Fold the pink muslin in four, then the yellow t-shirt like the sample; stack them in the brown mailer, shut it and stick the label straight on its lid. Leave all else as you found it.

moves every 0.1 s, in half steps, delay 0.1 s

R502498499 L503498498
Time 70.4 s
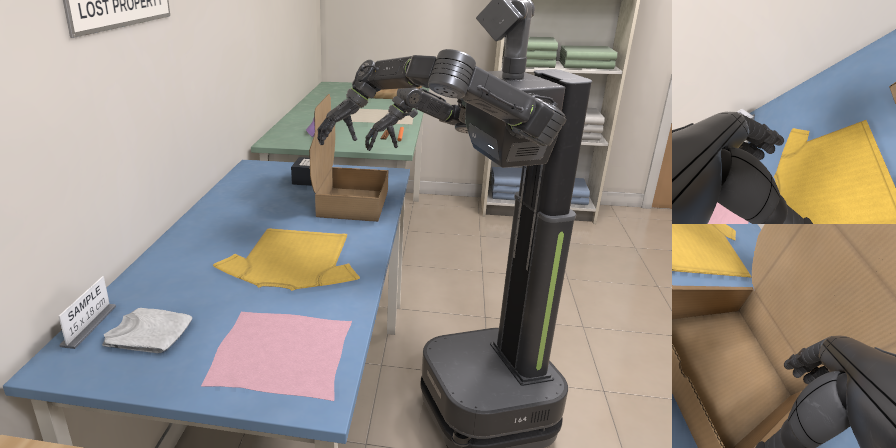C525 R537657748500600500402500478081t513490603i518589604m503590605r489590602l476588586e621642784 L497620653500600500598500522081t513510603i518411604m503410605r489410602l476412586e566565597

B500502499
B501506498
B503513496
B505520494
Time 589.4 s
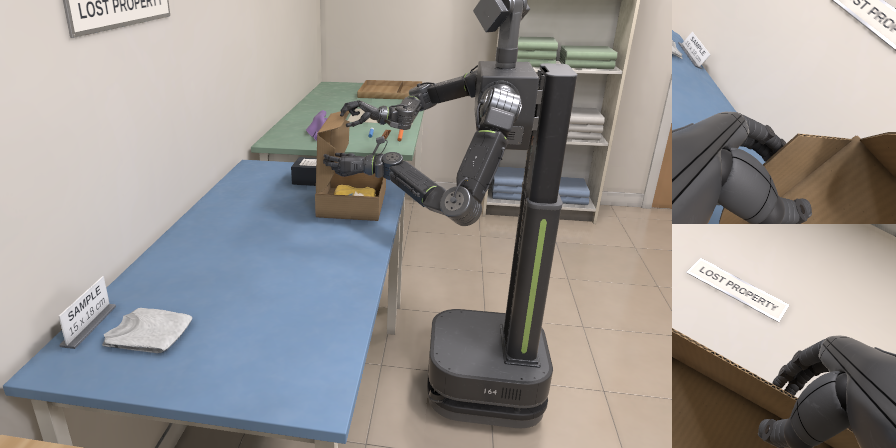C525 R504627737413546485452413511027t512519605i519560605m505558605r492534556l482533550e581628812 L492649697433500574574500567035t513484605i519436605m505437605r492466556l482467550e584661623

R529484525475504496500e532536511
R524492525474504499500e536544509
R520498525474504499500e535544505
R517502525473504502500e532534507
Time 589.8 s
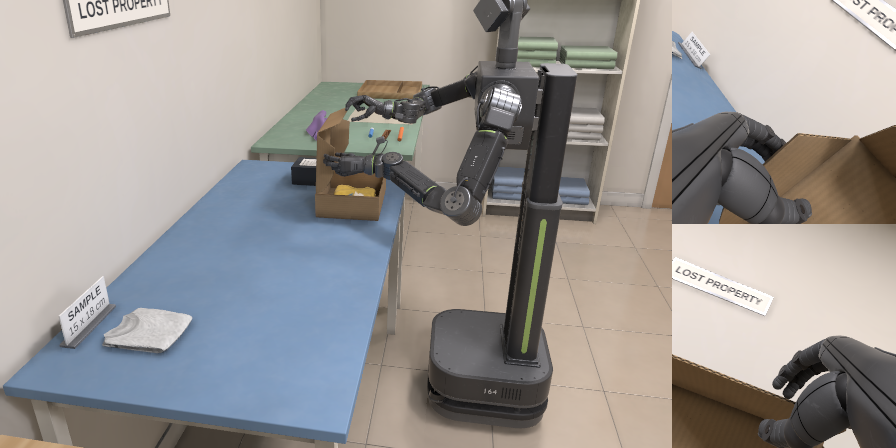C525 R509624741413545480451416524028t512519605i519560605m505560605r492534556l482533550e586633814 L492649698433500574574500567035t513484605i519436605m505437605r492466556l482467550e584661623

R515504526473504502500
R513506525473504502500m500499500
R512508523473504502500e532532502
R512510523473504502500e534538498
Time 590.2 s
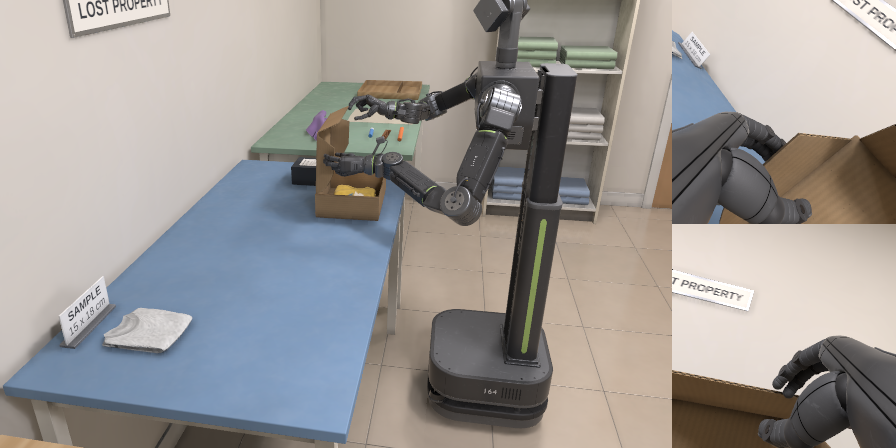C525 R511625745412541475452421539028t512519605i519560605m505560605r492534556l482533550e592638816 L492649698433500574574500567035t513484605i519436605m505437605r492466556l482467550e584661623

R514512524473504502500
R513512525473504502500
R512512523475504501500
R509512523475504501500 Lm501500500
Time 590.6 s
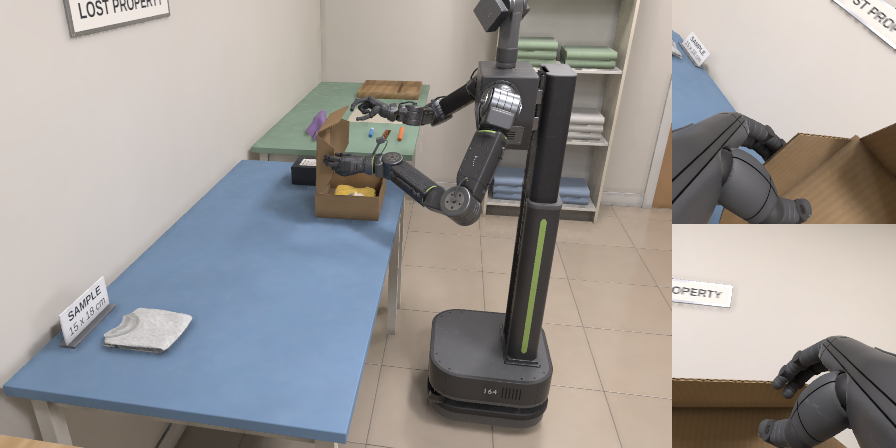C525 R513627749412536470453429552028t512519605i519560605m505560605r492534556l482533550e598643816 L492649698433500574574500567035t513484605i519436605m505437605r492466556l482467550e584661623

R511514522475504501500
R510514524472504500500
R510514524472504500500
R509516523473504502500 Lm499500500
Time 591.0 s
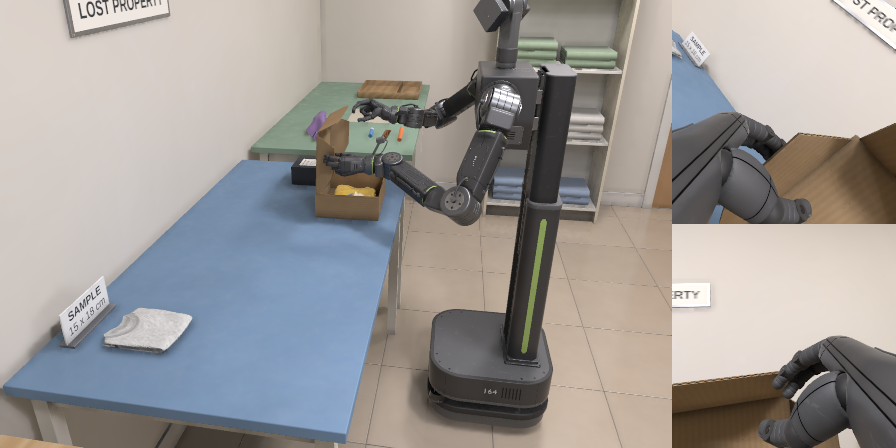C525 R515629753411531467455438564028t512519605i519560605m505560605r492534556l482533550e602646816 L492649698433500574574500567035t513484605i519436605m506437605r492466556l482467550e584661623

R509516523473504502500
R507516524473504502500e519506505
R507516524475504501500e521508504
R506516522475504501500e526520496
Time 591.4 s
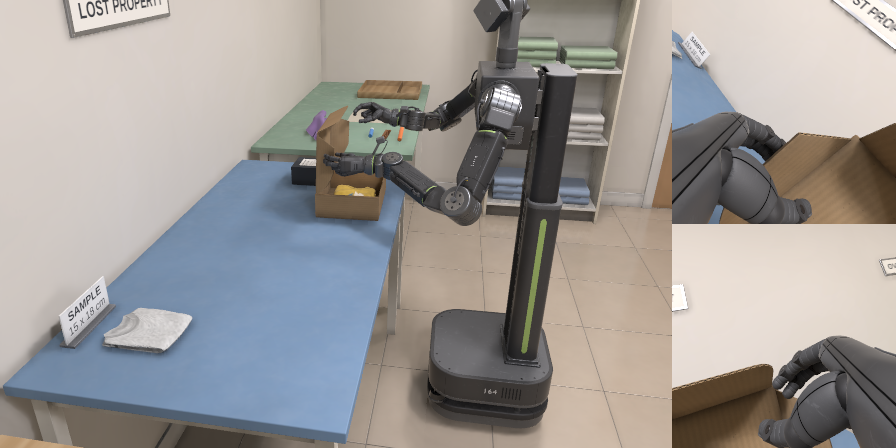C525 R516632758410524464457449574028t512519605i519560605m505560605r492534556l482533550e606648817 L492649698433500574574500567035t513484605i519436605m505437605r492466556l482467550e584661623

R504516523474504499500e529526490
R504516523472504500500
R500518523473504502500
R497520523473504502500
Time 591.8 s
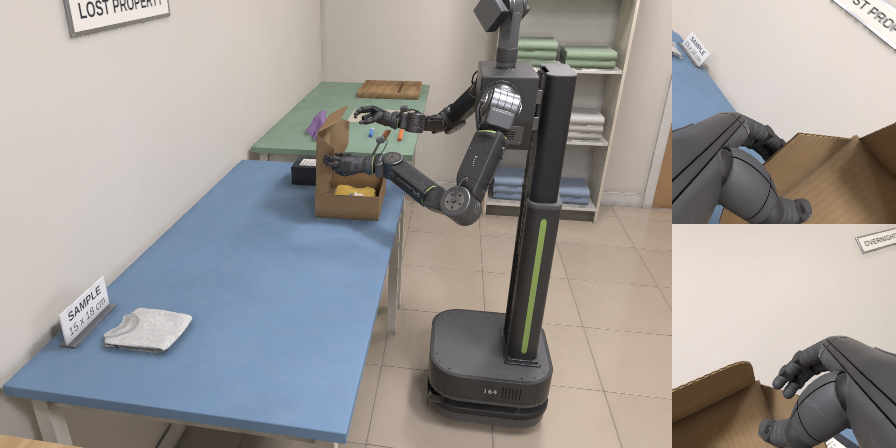C525 R516634762409518462458462582028t512519605i519560605m505560605r492534556l482533550e611651816 L492648698433500574574500567035t513484605i519436605m505437605r492466556l482467550e584661623

R494520525475504501500
R493520523475504501500e520522486
R491520524475504501500e521526481
R490522522475504501500e518524480
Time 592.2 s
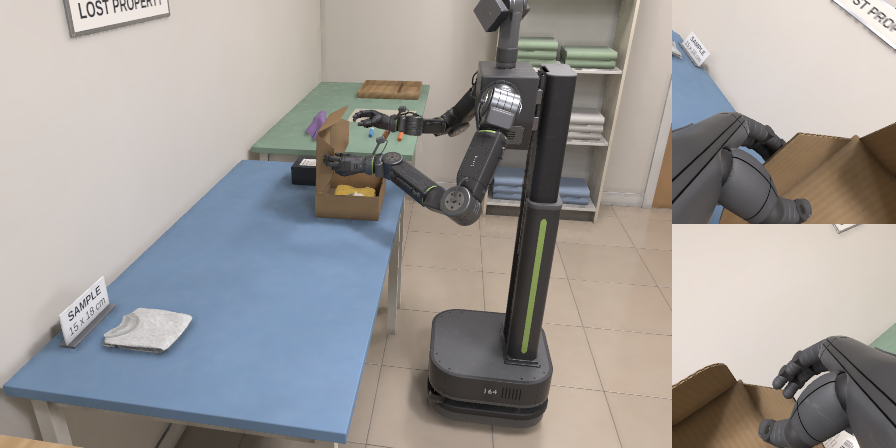C525 R515638766408511462460475588028t512519605i519560605m505560605r492534556l482533550e614654815 L492649698433500574574500567035t513484605i519436605m505437605r492466556l482467550e584661623

R490520522475504501500e515520482
R489520521478504502500e512520481
R491518520479502501500e512522481
R491514517484502500500e511520479
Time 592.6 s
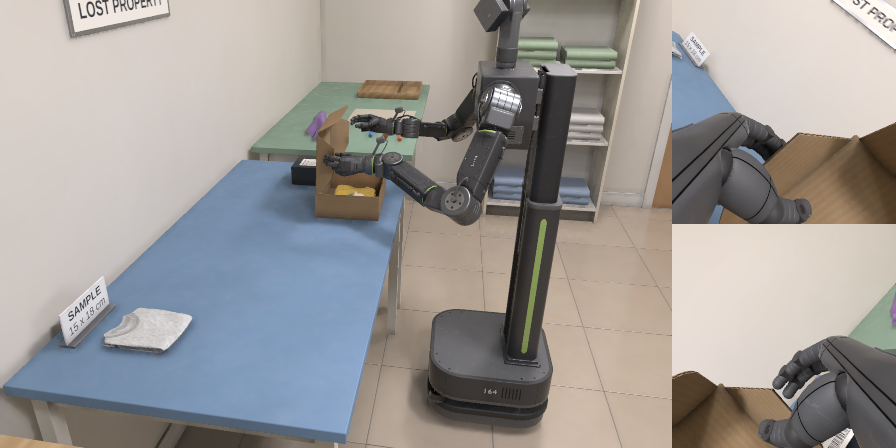C525 R513642770407505462462489592028t512519605i519560605m505560605r492534556l482533550e618658812 L492649698433500574574500567035t513484605i519436605m505437605r492466556l482467550e584661623

R492512514486502499500e508520479
R493510511488502500500e508518479
R496510509488502500500e507518480
R497506507e506514483
